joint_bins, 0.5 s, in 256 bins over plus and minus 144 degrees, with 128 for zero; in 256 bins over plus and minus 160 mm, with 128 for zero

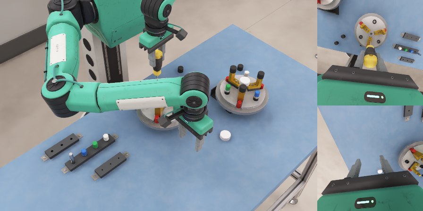R joints 92 35 -77 77 -92 104 -48, 696 -241 223, 0 0 -100, -100 0 0, 56. L joints 142 -4 -116 101 -37 63 83, 410 -122 273, 0 1 -100, 10 -100 -1, 32. Torso joints 623. Base. Camera 1135 -741 1116, -50 43 -75, 66 75 0

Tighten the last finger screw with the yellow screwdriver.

128 128 128 128 128 128 128 129 133 125 123 128 136 125 151 0 128 128 128 128
